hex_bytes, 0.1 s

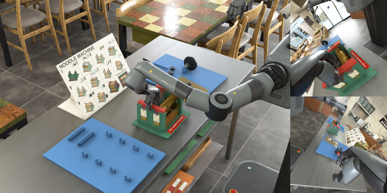R 534 894 2004, 1 100 1, -82 1 -57, 31, tips 17 23 123, 26 70 125, 6 70 125, -15 70 121. L 30 1027 1337, 1 100 2, -58 2 -82, 17, tips 17 -31 123, 25 -65 124, 6 -65 124, -14 -64 121. Base. Camera 1172, 0 59 81, 100 0 0

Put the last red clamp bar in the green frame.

800800800800800800AE38008008008008008008008008008008008007FF7FD805800800800F967F883181880B7DB80D800800800800800800800800800
